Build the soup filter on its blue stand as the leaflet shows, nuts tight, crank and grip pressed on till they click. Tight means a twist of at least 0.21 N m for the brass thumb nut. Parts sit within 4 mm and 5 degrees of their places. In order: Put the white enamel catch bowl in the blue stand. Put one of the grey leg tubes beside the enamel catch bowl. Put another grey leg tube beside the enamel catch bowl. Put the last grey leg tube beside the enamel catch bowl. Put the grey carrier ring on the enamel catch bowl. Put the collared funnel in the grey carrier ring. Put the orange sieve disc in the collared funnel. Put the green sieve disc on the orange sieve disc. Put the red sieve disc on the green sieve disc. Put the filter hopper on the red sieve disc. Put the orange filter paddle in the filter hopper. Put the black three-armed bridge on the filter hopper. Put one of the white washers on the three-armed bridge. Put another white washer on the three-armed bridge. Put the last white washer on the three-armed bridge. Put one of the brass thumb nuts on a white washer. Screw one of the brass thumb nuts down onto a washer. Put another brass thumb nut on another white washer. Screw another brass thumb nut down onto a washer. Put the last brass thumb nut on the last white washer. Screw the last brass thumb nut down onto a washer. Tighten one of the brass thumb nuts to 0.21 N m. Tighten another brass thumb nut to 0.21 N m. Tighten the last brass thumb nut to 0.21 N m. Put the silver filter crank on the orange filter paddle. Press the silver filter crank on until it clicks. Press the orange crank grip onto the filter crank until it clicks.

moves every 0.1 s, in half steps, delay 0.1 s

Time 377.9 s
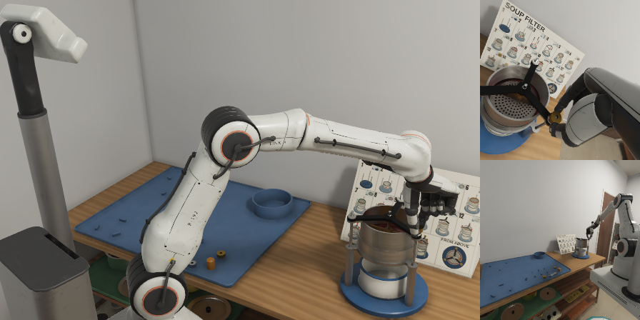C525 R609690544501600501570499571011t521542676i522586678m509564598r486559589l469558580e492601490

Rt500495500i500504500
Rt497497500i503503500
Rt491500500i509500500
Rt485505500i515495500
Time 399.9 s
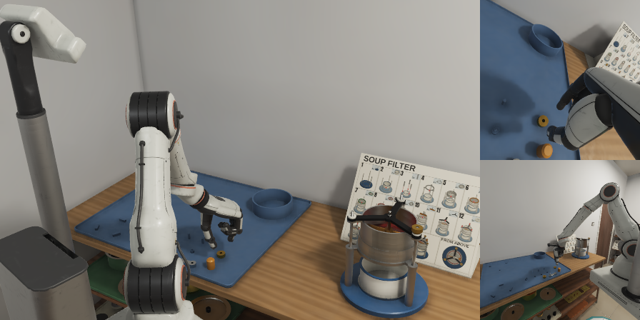C525 R477741612500600500583500555024t521535677i522597678m509562605r486558593l469556585e450600519

hold
hold
hold
R496508505
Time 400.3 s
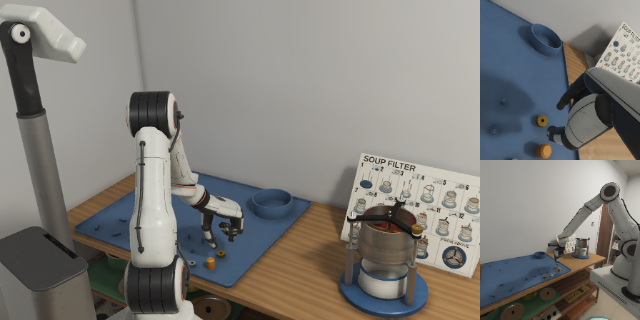C525 R477740612500600500583500555024t521535677i522597678m509562605r486558593l469556585e450599519

R492520509
R491534511
R492540508
R497538503502500501500
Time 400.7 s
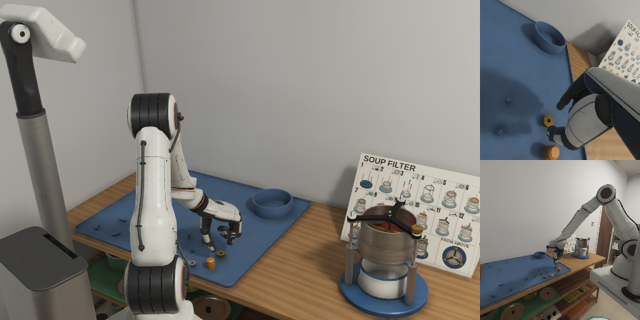C525 R476748614500600499584500555024t521535677i522597678m509562605r486558593l469556585e450603526

R498530499
R499520497
R499512497
R501506498
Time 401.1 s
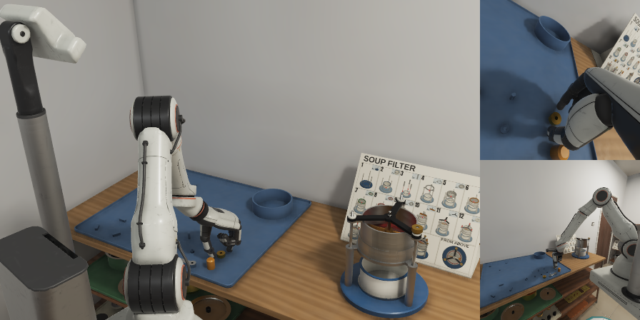C525 R475753614500600500583500555024t521535677i522597678m509562605r486558593l469556585e450605529

hold
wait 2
Rt500506500i499495500
hold
Rt500506500i500494500
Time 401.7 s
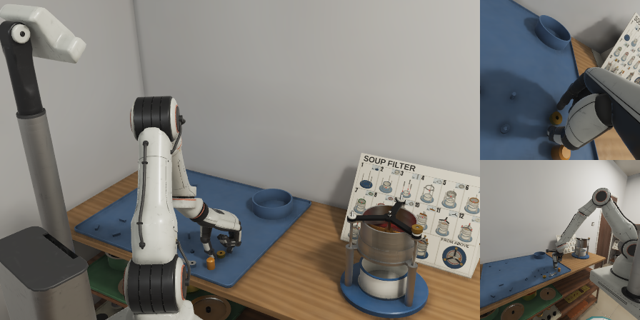C525 R475753614500600500583500555019t521538677i521595678m509562605r486558593l469556585e450606529

Rt500505500i501494500
Rt500504500i501494500
Rt500499500i500494500
Rt500501499i500498499
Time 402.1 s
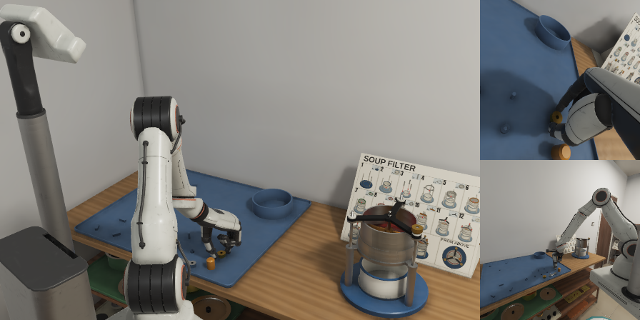C525 R475753614500600500583500555012t522543677i522589679m509562605r486558593l469556585e450606529

Rt500506498i500494498m500500499r500500499l501500499
Rt501512497i501491497m500500495r500500496l501501496
Rt501514497i502489497
Ri502489497m500500495r500500496l501501496
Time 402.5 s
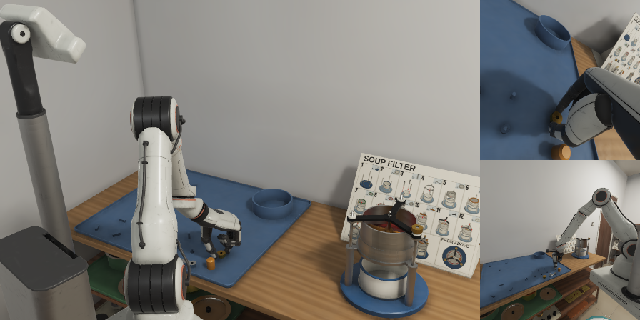C525 R475753614500600500583500555010t522543676i522587678m509562604r486558592l470556583e450606530

Rm500500496r500500496l501501497
Rm500500496r500500496l501501497
Ri501488496m500500496r499501496l500501497
Rm500500496r499501496l500500497
